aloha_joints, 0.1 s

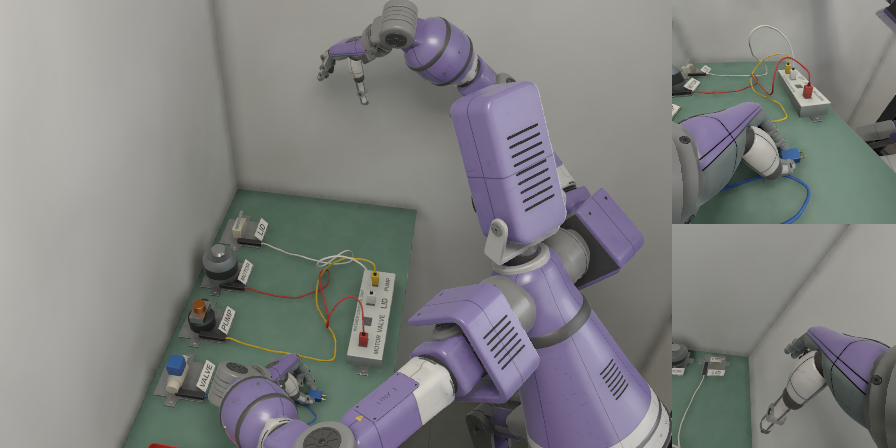R joints 154 15 -68 61 -110 99 -141, 608 -58 440, 12 -2 -99, 99 5 12, 96, tips 15 -12 123, 21 106 124, 4 106 125, -13 107 122. L joints 77 93 -65 103 140 -70 -51, 327 328 15, -46 -33 -82, -58 81 0, 5, tips 15 -30 124, 16 -58 125, 6 -43 72, -10 -40 64. Torso joints 334. Base. Camera -248 847 1208, 51 -52 -68, -72 -69 0
[1.350, 1.627, -1.141, 1.796, 2.445, -1.218, -0.896, 0.05, 0.015, -0.030, 0.124, 0.016, -0.058, 0.125, 0.006, -0.043, 0.072, -0.010, -0.040, 0.064, 2.680, 0.255, -1.187, 1.061, -1.915, 1.732, -2.456, 1.00, 0.015, -0.012, 0.123, 0.021, 0.106, 0.124, 0.004, 0.106, 0.125, -0.013, 0.107, 0.122, 0.334, 0.000, 0.000, 0.000]

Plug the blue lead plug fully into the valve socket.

[1.349, 1.626, -1.142, 1.796, 2.444, -1.217, -0.896, 0.00, 0.020, -0.066, 0.108, 0.023, -0.024, 0.106, 0.006, -0.043, 0.069, -0.010, -0.040, 0.061, 2.680, 0.255, -1.187, 1.061, -1.915, 1.732, -2.456, 1.00, 0.015, -0.012, 0.123, 0.021, 0.106, 0.124, 0.004, 0.106, 0.125, -0.013, 0.107, 0.122, 0.334, 0.000, 0.000, 0.000]
